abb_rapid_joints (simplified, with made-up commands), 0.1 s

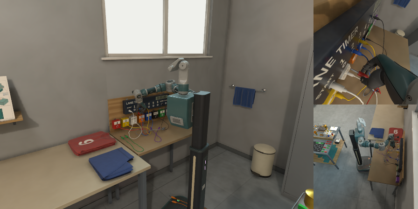R joints 102 28 -109 88 -101 95 -10, 618 -131 998, 38 16 -91, -23 -94 -26, 9, tips 15 33 124, 24 57 126, 6 58 125, -10 43 55, -22 42 50. Torso joints 707. Base. Camera -601 1145 1556, 59 -76 -26, -79 -61 0
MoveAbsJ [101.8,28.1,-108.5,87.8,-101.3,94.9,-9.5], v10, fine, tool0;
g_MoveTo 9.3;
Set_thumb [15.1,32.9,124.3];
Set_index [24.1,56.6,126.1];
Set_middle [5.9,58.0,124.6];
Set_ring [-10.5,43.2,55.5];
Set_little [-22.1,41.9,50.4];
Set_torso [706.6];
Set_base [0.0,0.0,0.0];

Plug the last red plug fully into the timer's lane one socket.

MoveAbsJ [101.8,27.9,-108.4,86.5,-100.8,95.1,-10.5], v60, fine, tool0;
g_MoveTo 0.0;
Set_thumb [17.6,53.3,116.4];
Set_index [21.5,44.8,121.7];
Set_middle [5.5,50.1,120.8];
Set_ring [-10.7,43.5,55.3];
Set_little [-21.5,41.0,50.9];
Set_base [0.1,0.0,0.0];
